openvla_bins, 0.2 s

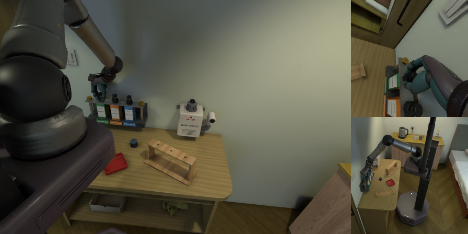R -391 -101 948, -10 80 60, -84 -39 38, 21, tips 16 27 123, 24 61 124, 6 65 124, -10 43 56, -22 42 51. Base. Camera 676, 8 -83 -55

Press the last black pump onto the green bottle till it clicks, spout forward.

128 128 128 128 128 128 17 128 128 128 128 128 128 128 128 128 128 128 128 128 128 128 128 128 128
